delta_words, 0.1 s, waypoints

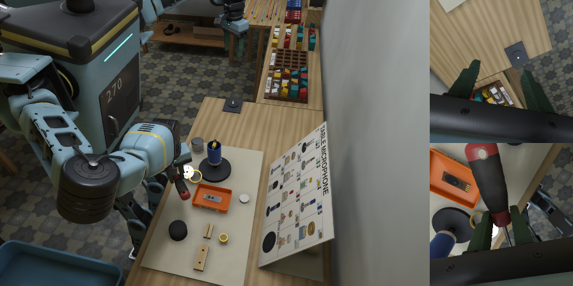R -137 736 575, 4 100 2, -91 4 -41, 26. L 61 520 1011, 2 100 0, -61 1 79, 60. Base. Camera 889, -1 71 70, 100 2 0

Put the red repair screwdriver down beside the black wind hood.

R left 37 down 48 near 56 tipnear 1 cw 34 tipleft 2 close 26 L right 0 tipaway 0 B500500500
